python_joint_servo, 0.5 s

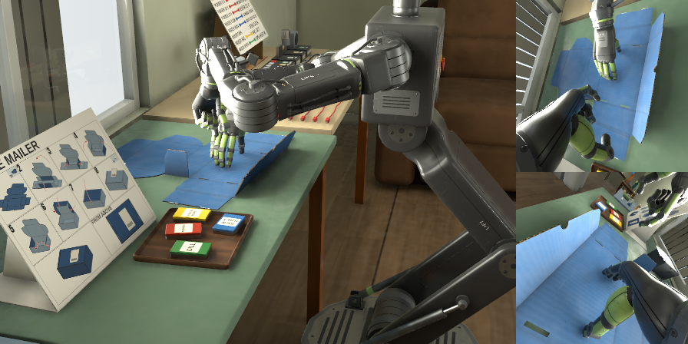R joints 55 27 -65 83 85 -63 -45, 479 -27 15, 0 4 -100, 4 100 4, 96, tips 15 -14 122, 21 106 124, 4 107 125, -13 107 122, -28 104 102. L joints 76 45 -71 105 81 -87 9, 446 168 148, -26 28 -93, -61 69 38, 44, tips 16 -15 107, 24 -104 114, 6 -43 75, -10 -40 66, -22 -39 60. Torso joints 356. Base. Camera -142 1770 727, 27 -89 -37, -96 -29 -1
right.servo_j([0.954, 0.471, -1.131, 1.449, 1.483, -1.104, -0.786])
right.gripper.move(0.096)
right.move_thumb(0.015, -0.014, 0.122)
right.move_index(0.021, 0.106, 0.124)
right.move_middle(0.004, 0.107, 0.125)
right.move_ring(-0.013, 0.107, 0.122)
right.move_little(-0.028, 0.104, 0.102)
left.servo_j([1.325, 0.778, -1.232, 1.832, 1.405, -1.517, 0.165])
left.gripper.move(0.044)
left.move_thumb(0.016, -0.015, 0.107)
left.move_index(0.024, -0.104, 0.114)
left.move_middle(0.006, -0.043, 0.075)
left.move_ring(-0.010, -0.040, 0.066)
left.move_little(-0.022, -0.039, 0.060)
torso.move(0.356)
base.move(0.000, 0.000, 0.000)

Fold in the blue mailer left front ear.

right.servo_j([0.937, 0.465, -1.140, 1.423, 1.484, -1.101, -0.812])
right.gripper.move(0.089)
right.move_thumb(0.012, -0.008, 0.123)
right.move_middle(0.005, 0.094, 0.127)
left.servo_j([1.325, 0.777, -1.232, 1.828, 1.406, -1.517, 0.163])
left.gripper.move(0.054)
left.move_index(0.025, -0.125, 0.108)
left.move_middle(0.006, -0.044, 0.075)
left.move_ring(-0.010, -0.041, 0.066)
